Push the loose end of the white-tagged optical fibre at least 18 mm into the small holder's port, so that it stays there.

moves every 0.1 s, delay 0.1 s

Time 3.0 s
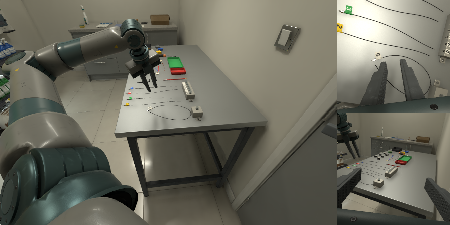C540 R600556311454510588589506546128e627623209 L482593399509595530578475557026e394545357

L504537479488480501500
L502535474487480500500
L501533475485481500500
L500530481484482500500
L500525489484485501500e514490508
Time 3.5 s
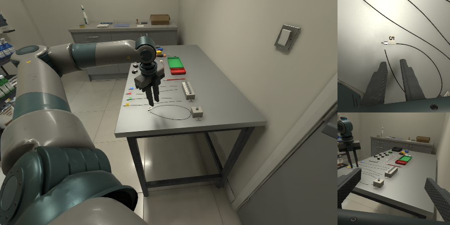C540 R600556311454510588589506546128e627623209 L483607391502599514561487579026e399543360

L500520493486488501500
L500512496490492501500
hold
L500501498
hold
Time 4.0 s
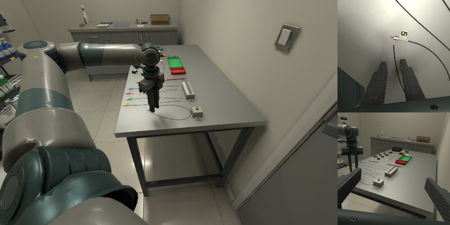C540 R600556311454510588589506546128e627623209 L483613389500600500551500586026e402540362

L500499498500500500500
hold
L500500499500500500494
L501506500
L501513502500500500496
L502517502
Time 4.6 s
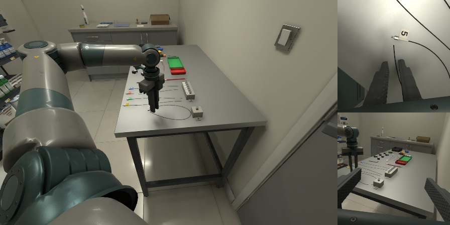C540 R600556311454510588589506546128e627623209 L483615390500600500551500586016e403540362

L501516501500501500500
L501513499e506496503
L500511498e505494502
L500508499e505494502
L500505499e503494501
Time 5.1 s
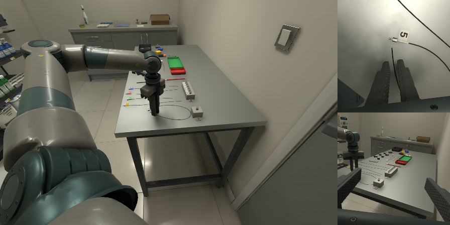C540 R600556311454510588589506546128e627623209 L483621390500600500552500586016e404539363

L500503499
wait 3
L500501499
L500502499
hold
hold
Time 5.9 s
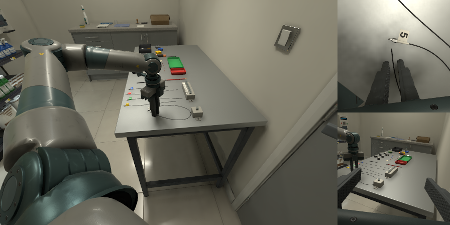C540 R600556311454510588589506546128e627623209 L483622391500600500552500586016e404539363

hold
L500501499500500500497
L500500499
L500500498500500500497
hold
L500500498500500500497
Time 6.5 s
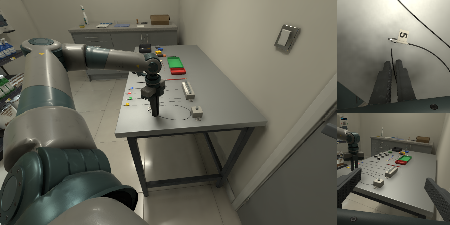C540 R600556311454510588589506546128e627623209 L484622390500600500552500586010e404539363

hold
L499500499500500500497
hold
hold
hold
L503495492500505500500
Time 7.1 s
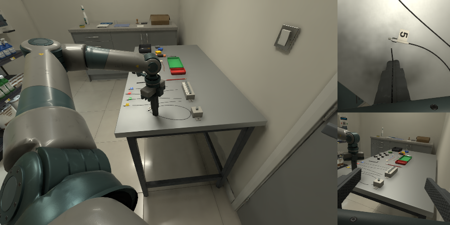C540 R600556311454510588589506546128e627623209 L483622390500600500552500586000e404539363

L507490485500511500500
L512484478500518500500
L515482475500521500500
L516485475500523500500
L516489476500524500500
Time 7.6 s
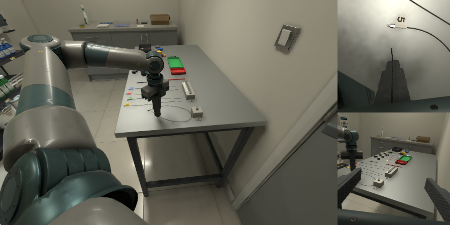C540 R600556311454510588589506546128e627623209 L489617382500600500573500569000e406535363

L516492479500524500500
L516494480500524500500e514491506
L515495482500524500500
L515496484500524500500
L515496486500524500500
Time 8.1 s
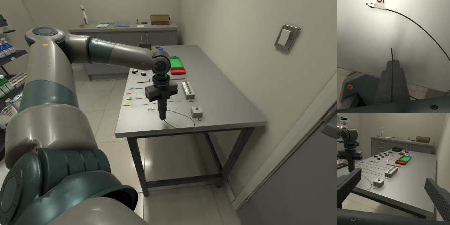C540 R600556311454510588589506546128e627623209 L494615375500600500591500542000e412531365

L514497488500523500500
L514497490499523500500
L514497491499523501500
L513497493499524503500e524490508
L513498495500524504500e527490508
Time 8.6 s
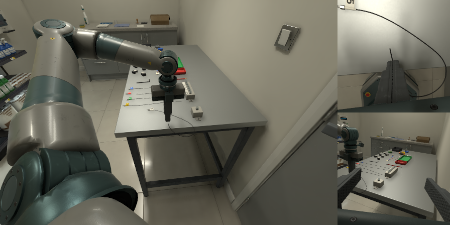C540 R600556311454510588589506546128e627623209 L500614371498600500600502509000e419527368

L513498497500523505500e529489508
L512498498501523506500
L512498499501523507500e536478505
L511499500502523507500e538476503
L511499502503522507500
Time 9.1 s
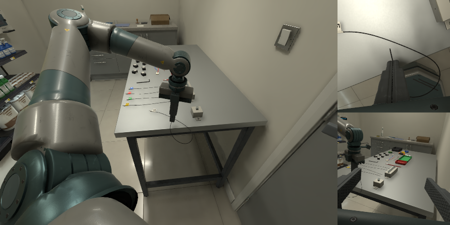C540 R600556311454510588589506546128e627622209 L506613371488599503595512472000e432519370

L510499503503522507500
L510500504504522508500
L509500505504522508500
L509500506505522508500
L509500507505522507500
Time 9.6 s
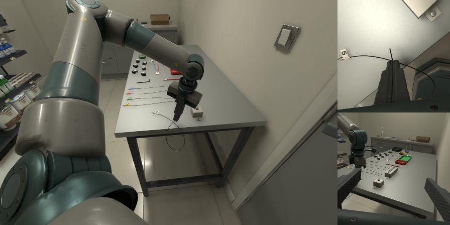C540 R600556311454510588589506546128e627622209 L510614373480597514579525444000e445513371

L509501508506522507500e525496502
L508501509506522506500
L508501510506523505500
L508501511506523504500
L507502512505523504500
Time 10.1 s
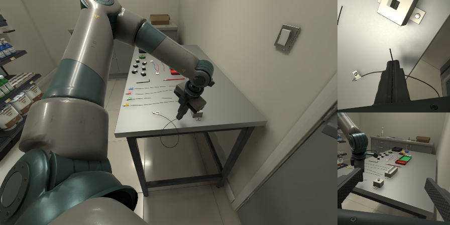C540 R600556311454510588589506546128e627623209 L513615377479594528558535426000e453512371

L507502513505523503500
L507502514505523503500
L506502515504523502500e495505502
L506502516503524501500e488509503
L505503516502523500500e483509503
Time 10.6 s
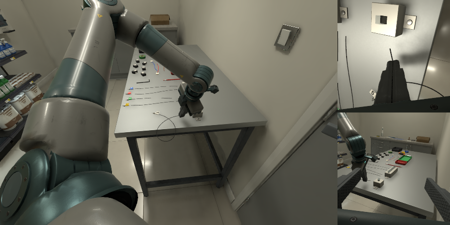C540 R600556311454509588589506546128e627623209 L517616384488591540525542413000e453513371

L504502515501521500500e483508502
L503501512501517500500e485506501
L502500508500511500500e491504500
hold
hold
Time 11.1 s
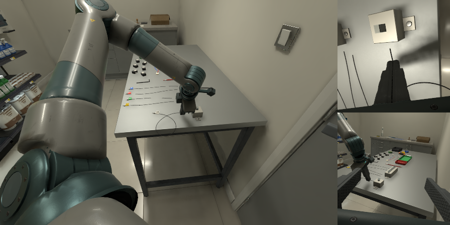C540 R600556311454510588589506546128e627623209 L518617388496591542508542410000e447515371

hold
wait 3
L499498498
hold
hold
hold
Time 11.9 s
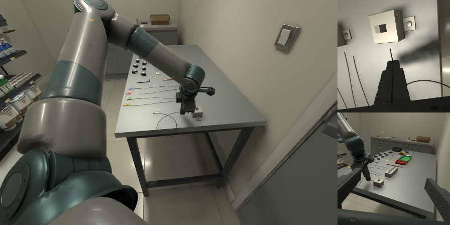C540 R600556311454510588589506546128e627623209 L518617388496591542508542410000e447515371

L501499492500492500500
L503499485500484500500
L505499480501477500500
L506499478501475500500
L505499478500475500500
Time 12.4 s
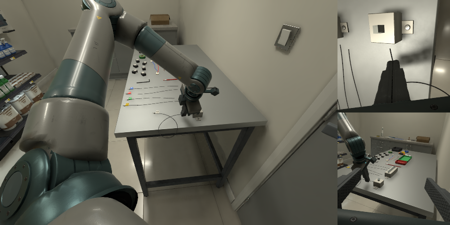C540 R600556311454510588589506546128e627623209 L519617382485590540531543415000e456512371

L505499478500475500500
L505499479500475500500e530500500
L505499479500475500500e529501499
L505499479500475500500
L504499481500478500500
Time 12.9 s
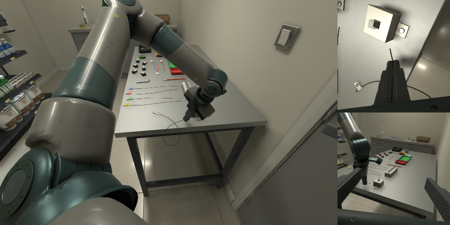C540 R600556311454510588589506546128e627622209 L521617374473590533557543430000e469511370

L501499492500492500500
L498499505499507500500
L494499515499519500500
L494499519500524500500
L494499520500525500500
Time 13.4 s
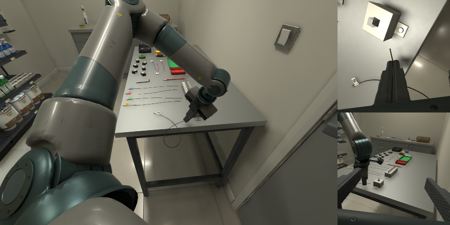C540 R600556311454509588589506546128e627622209 L521616376476591534552542426000e467511370

L494499520501525500500e471507504
L495499519500525500500
L495500519500525500500
L498500519500525500500
L500500519501523499500
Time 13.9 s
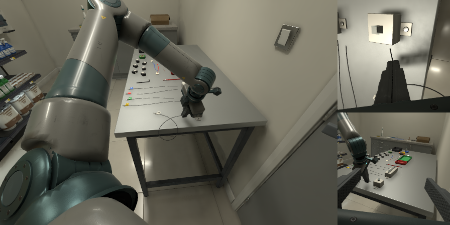C540 R600556311454509588589506546128e627623209 L519617385491591541518542411000e454513372

L502500513501517499500
hold
L500499501
hold
hold
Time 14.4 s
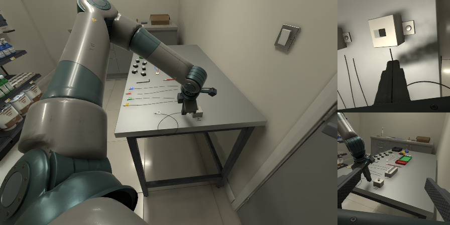C540 R600556311454510588589506546128e627623209 L519617388496590542508543410000e449515372

hold
L501499499
L503499500
L504499500
L505499500
L504499500
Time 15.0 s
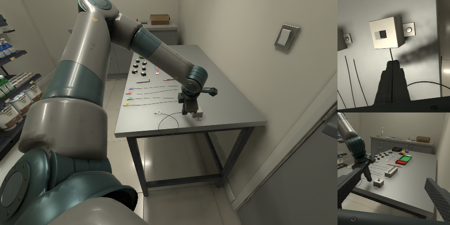C540 R600556311454510588589506546128e627623209 L521617388496590542508543410000e450514372

L504499500
hold
hold
hold
hold
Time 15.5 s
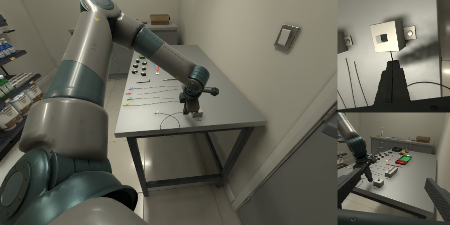C540 R600556311454510588589506546128e627623209 L522617389496590542509543410000e451514372

L502499499
L505499499
L507499499
L507499500
L507499500
L506499500500499500500
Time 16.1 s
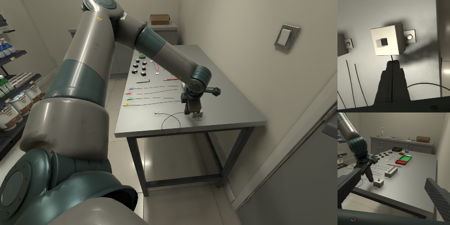C540 R600556311454510588589506546128e627623209 L524617389496590542508543410000e454514372

L505499498500495500500
L504499497500491500500
L503499496500492500500
hold
hold
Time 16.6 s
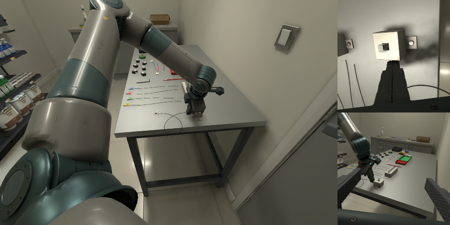C540 R600556311454510588589506546128e627623209 L526617388492591542516543411000e458513372

L500499499
hold
hold
L500499499500500500524
hold
hold
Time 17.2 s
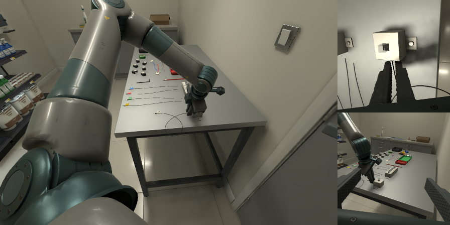C540 R600556311454510588589506546128e627623209 L526617388492591542517542411024e459513372

hold
L499495498
L498489495
L497479490500500498503e489493497
L496467485499499495500e479489494
L493458482498497491513e466488492
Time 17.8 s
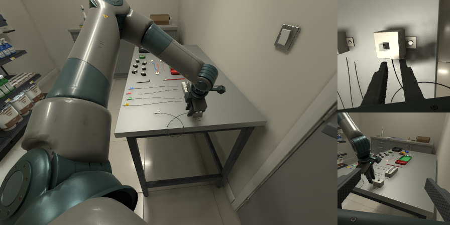C540 R600556311454509588589506546128e627623209 L525612386494591541518542411027e455511370

L491453482497495487500e454490490
L488455484496493484508e446497490
L488460487495493482500e441506490
L489468491495493482500e445513491
L491476494496494484500e454517493
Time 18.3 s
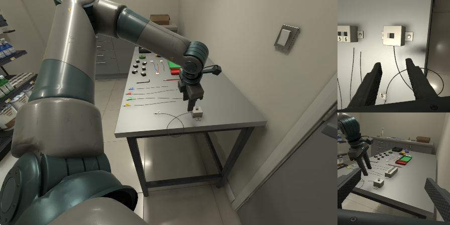C540 R600556311454509588589506546128e627623209 L522596380509592537532533411048e432510366

L494484496497495489500
L497490498498497494500
hold
hold
hold
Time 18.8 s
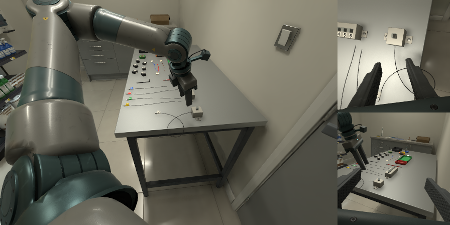C540 R600556311454510588589506546128e627623209 L520590379519592534540525412048e424514365

hold
hold
hold
hold
hold
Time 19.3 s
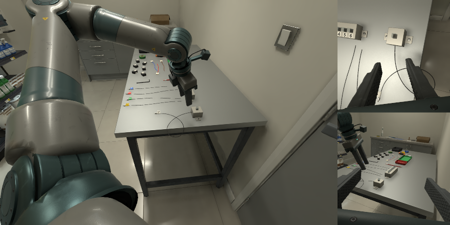C540 R600556311454510588589506546128e627623209 L520590379519592534540525412048e424513365

hold
hold
hold
hold
hold
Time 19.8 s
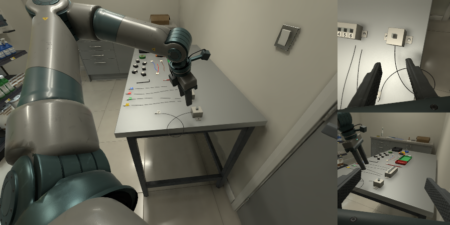C540 R600556311454510588589506546128e627623209 L520590379519592534540525412048e424513365

done
